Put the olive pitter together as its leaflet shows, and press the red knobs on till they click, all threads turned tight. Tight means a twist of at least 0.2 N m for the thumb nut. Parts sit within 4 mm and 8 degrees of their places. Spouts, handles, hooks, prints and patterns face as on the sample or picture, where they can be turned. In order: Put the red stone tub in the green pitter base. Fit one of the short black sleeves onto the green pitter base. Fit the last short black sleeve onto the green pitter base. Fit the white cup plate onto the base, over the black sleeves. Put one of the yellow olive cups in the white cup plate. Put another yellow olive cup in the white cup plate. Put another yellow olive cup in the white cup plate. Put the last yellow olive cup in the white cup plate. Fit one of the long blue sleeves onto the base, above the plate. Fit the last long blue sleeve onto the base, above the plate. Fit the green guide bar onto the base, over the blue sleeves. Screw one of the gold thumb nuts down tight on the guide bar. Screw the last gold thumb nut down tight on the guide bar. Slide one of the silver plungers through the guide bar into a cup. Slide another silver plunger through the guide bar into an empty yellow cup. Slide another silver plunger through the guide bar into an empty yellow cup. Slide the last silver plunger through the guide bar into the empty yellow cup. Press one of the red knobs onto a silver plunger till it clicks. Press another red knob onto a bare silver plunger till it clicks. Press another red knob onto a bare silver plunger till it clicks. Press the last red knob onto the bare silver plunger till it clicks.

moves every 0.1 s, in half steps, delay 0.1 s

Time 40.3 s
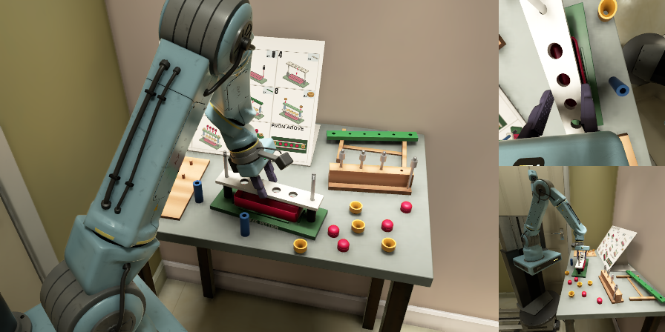C538 R500670439531594485457500410043e482558395

hold
hold
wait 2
R499498499
R497496497
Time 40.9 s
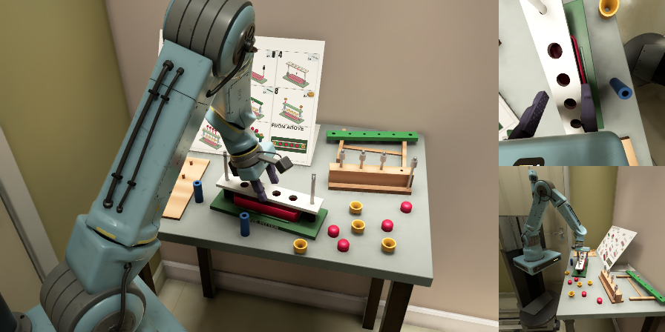C538 R500672439531594485458500409053e482559396

R499484499
R500472497501502501500
R495468486504508504500
R490472471505514509497
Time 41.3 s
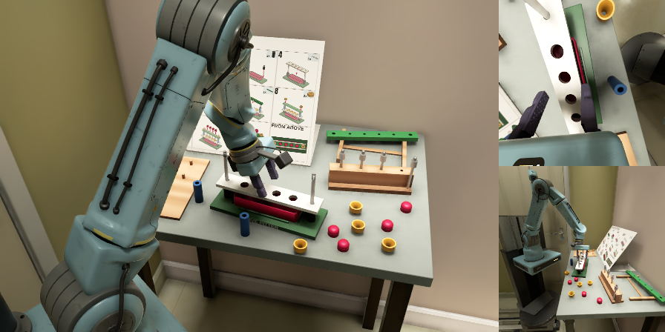C538 R500667437529595486455501411053e480556391

R486484456509524516500
R485498443513534523493
R492512436519540526500e524488434
R504520439522544526493
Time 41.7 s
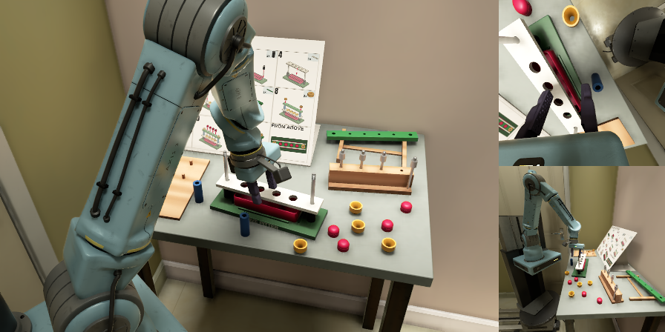C538 R497665427515598489439501421046e480552382

R519530447525544526500
R533536459526542522497
R544536470525540518500
R552532479525536515500
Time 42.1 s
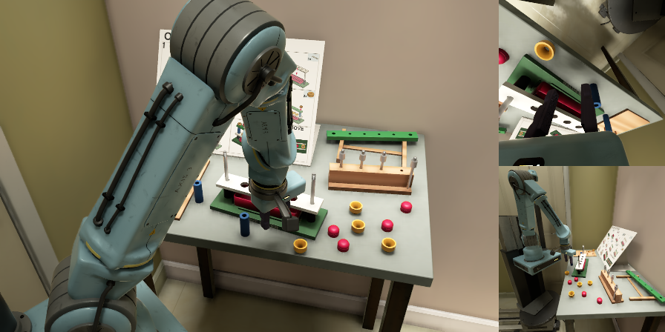C538 R502672417496600507416500446037e489553369

R547524486521528511500
R541520492515522508500
R527514497510516505500
R519508496507510502500
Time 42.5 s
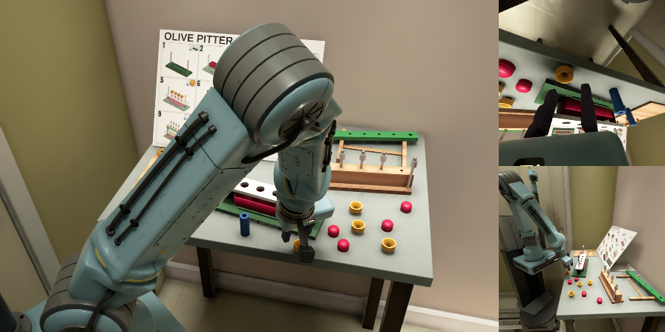C538 R512677414491597522407500464037e500560358

R507502499
hold
hold
hold
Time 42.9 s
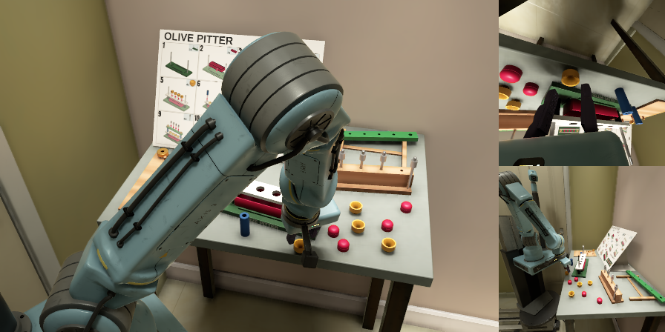C538 R513678414492597525406500467037e502561356

R500514500
R500526500
R501526501
R503520500
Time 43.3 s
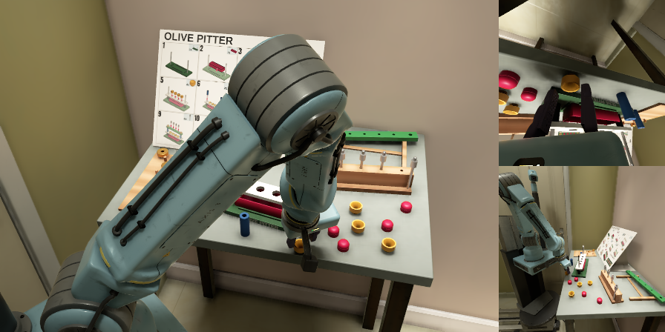C538 R513681414492597525406500466037e504563358

R503512500
hold
hold
R500500500500500500488
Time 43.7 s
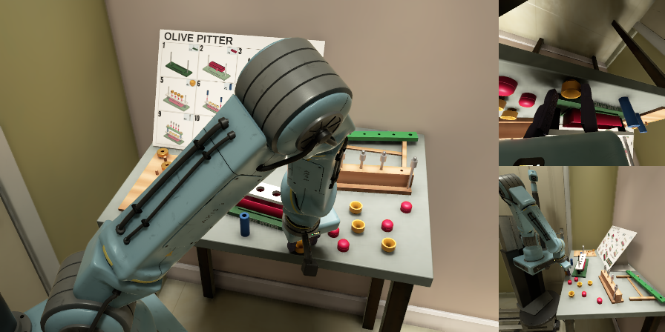C538 R514683414492597525406500466037e505564359

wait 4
R500500500500500500497
hold
hold
R500482500
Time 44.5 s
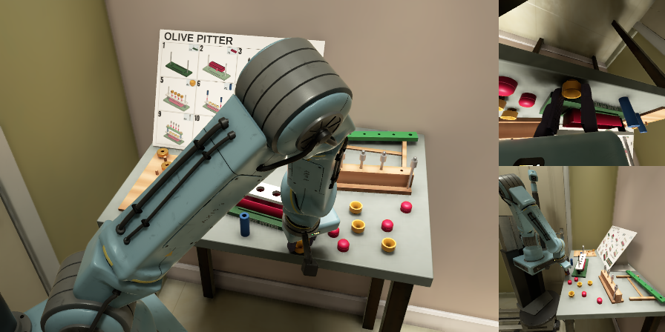C538 R514683414492597525406500466027e505564359

R493464501500498500500
R471448507500488500500
R447442517500476500500
R431438526500468500500
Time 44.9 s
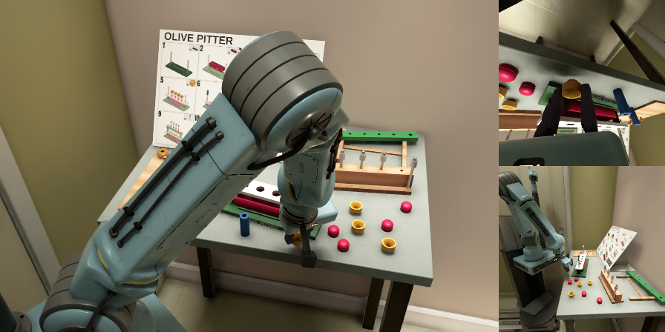C538 R510675415490597524408500461027e499558355

R424438535500460500500
R427450551499454501500
R434464567500450503500
R452486580501450501500
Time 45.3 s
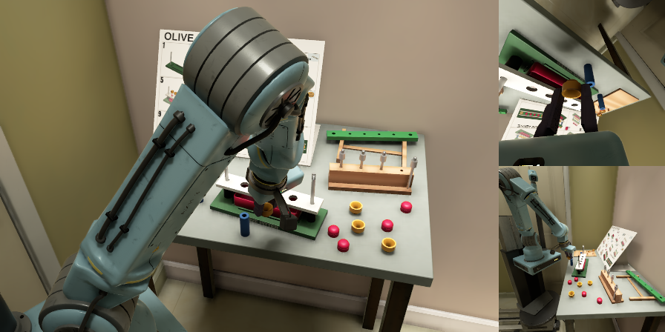C538 R495663423484597520422500437027e493555356

R469504587501454501500
R483516579500462500500
R493520563500472500500
R498514542500482500500
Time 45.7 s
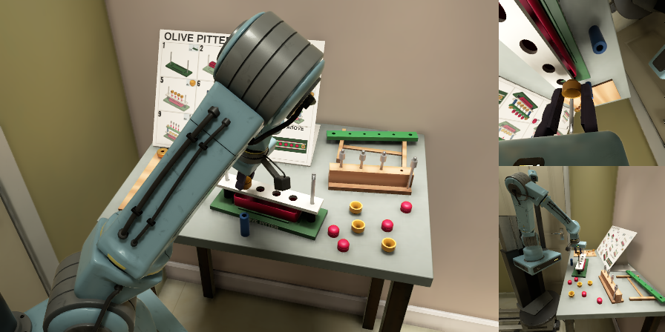C538 R487663441478597514448500415027e500562370

R502510526500488500500
R500504511
hold
hold
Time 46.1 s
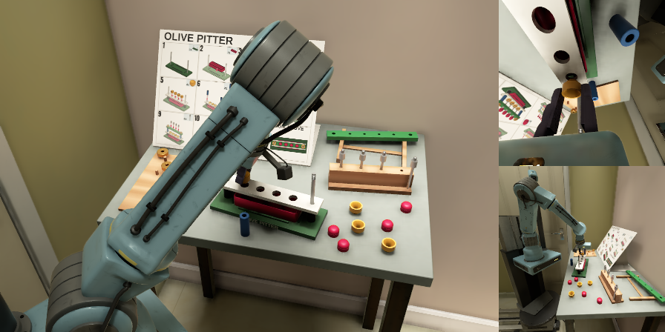C538 R487666447477597511457500410027e504566376

R500500500
R500504500
R501510501
R501512501501500499500
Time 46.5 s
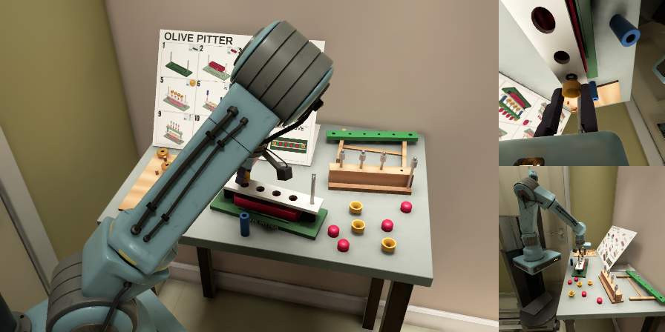C538 R487666447477597511457500410027e504566376

R501510501
R501510499
R501512499
R500512500
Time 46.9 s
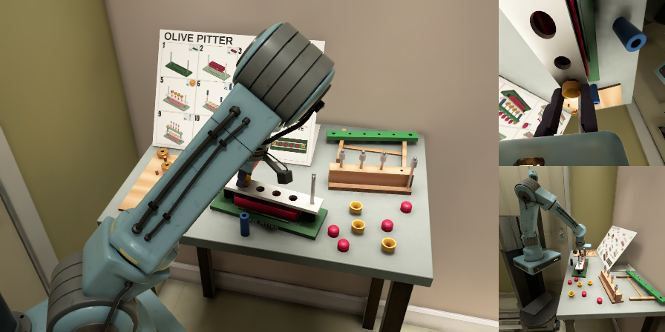C538 R488669447477597512457501410027e505568378

hold
R500504500
hold
hold
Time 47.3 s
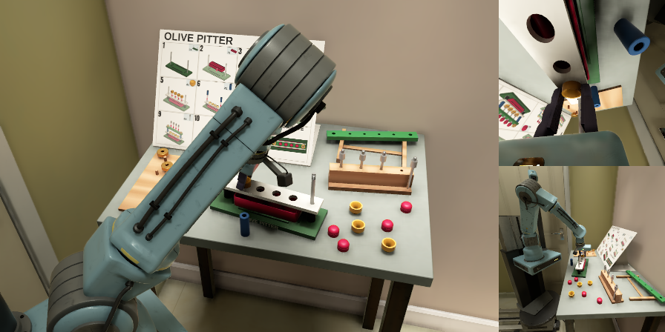C538 R488670447477597512457501410027e505568378

R500500500500502500508
hold
R500500500500500500500
hold
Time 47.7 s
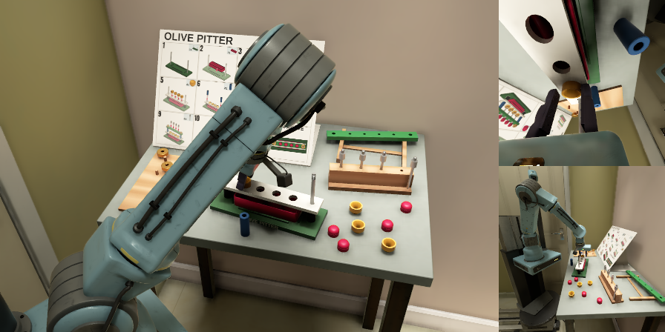C538 R487670447477597512456501410035e505568378

hold
R499498499
hold
R499488499
R500472497
R511456503499500499500
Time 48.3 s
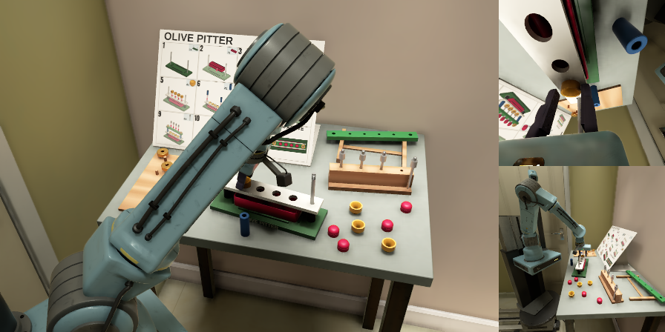C538 R487669447477597512456501410035e504567378

R529446511497500494500
R555446518495500488500
R577450521492500483500e491494505
R591470516491500481500e501504513
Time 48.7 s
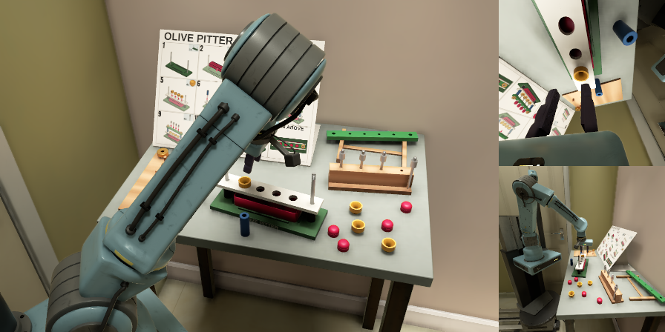C538 R494658449482598510456501410035e501563375

R600492505489500480500
R598516491488500478500
R594538481489500480500
R590552474491498478500
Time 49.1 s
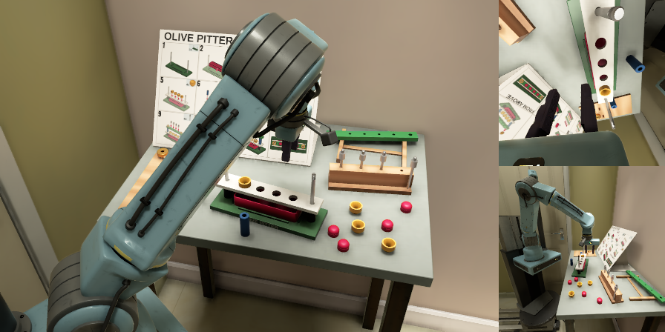C538 R518657449499600501456500410035e503566379

R586556469492498480500
R582558468491500481500
R582558468491500481500
R570550473492500483500
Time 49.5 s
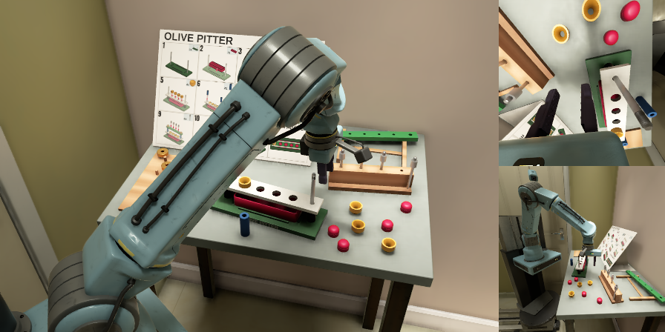C538 R535667443511599494457500410035e506571382

R559542475493500484503e519528509
R542530486496498490500
R526520490497500494500
R513510496499500496500
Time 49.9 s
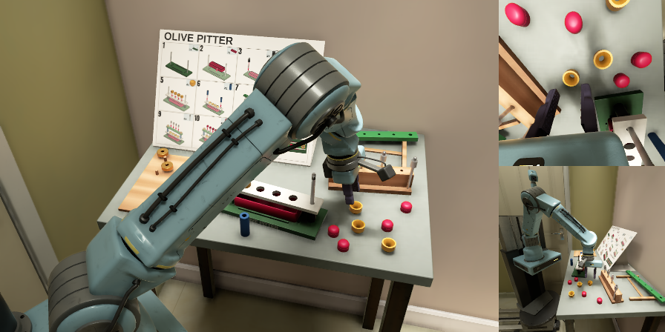C538 R548677438522597489457500410035e511577384

R504502499500500497503
R500500500500500500503
hold
hold
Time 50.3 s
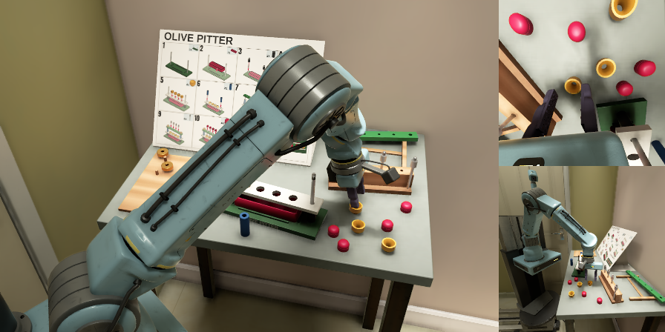C538 R549678438524597489457500410038e511577384

hold
R500512500
R501526501
R501528501
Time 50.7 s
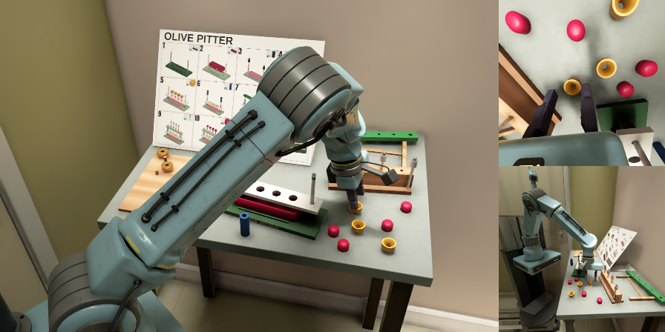C538 R549681438523597489457500410038e512579385

R500522503
R500512503
hold
hold
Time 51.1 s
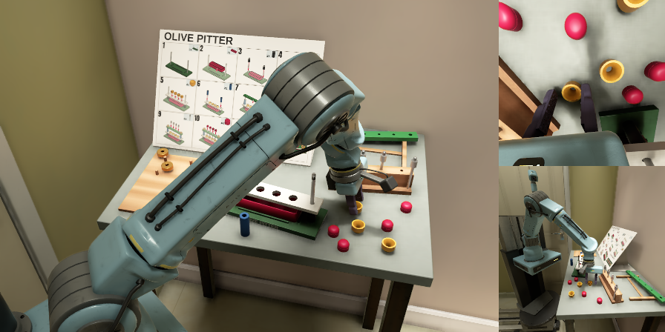C538 R550684438523597489457500410038e513581386

R500500500500500500486
hold
hold
hold
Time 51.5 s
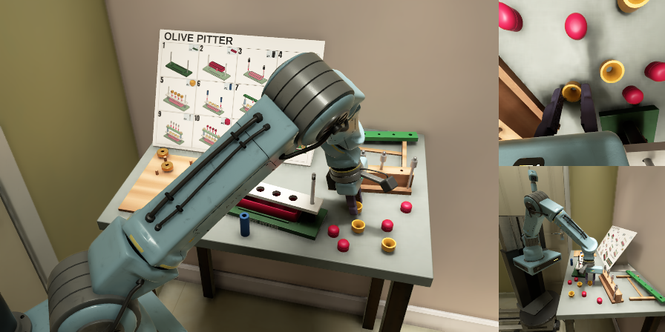C538 R550684438523597489457500410027e513581386

hold
hold
R500482500
R500464506
R496442523
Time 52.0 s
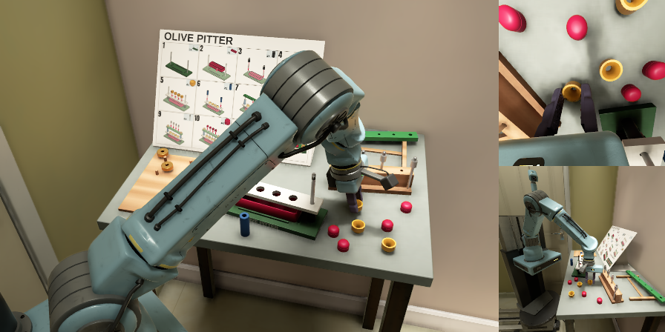C538 R550681438523597489457500410026e512580386

R489428541
R463430545
R438442539
R414458528e459464508
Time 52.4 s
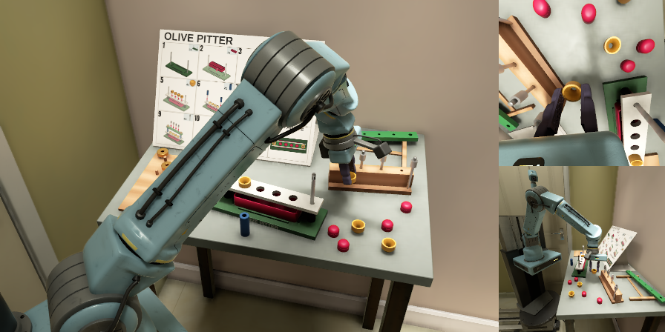C538 R544667447523597489457500410026e506574388

R403474516e460464504
R401488505e459466503
R400496498500500500500e459468503
R397504489
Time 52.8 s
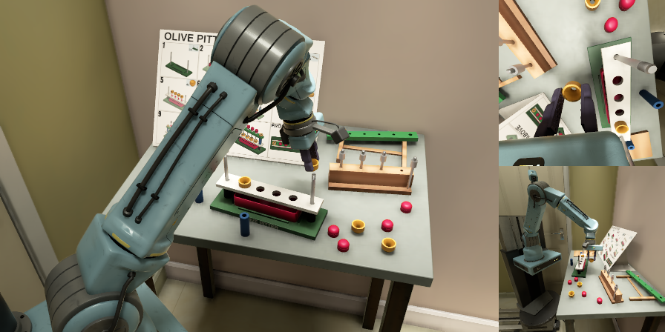C538 R523661450523597489457500410026e497566389

R400510481
R416516474
R430518472
R453514478
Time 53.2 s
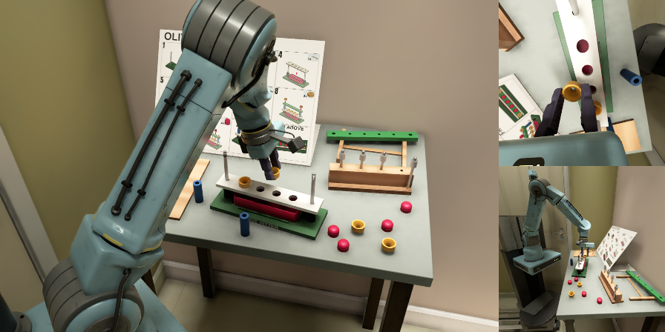C538 R501664445524597489457500410026e487559390

R471510486
R489504494
hold
R500500500
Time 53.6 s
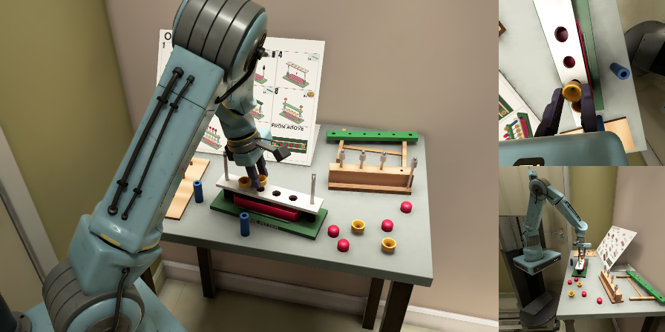C538 R497665443523597489457500410026e486558390

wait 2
R500504500
R500510500
R500512500
R500512500
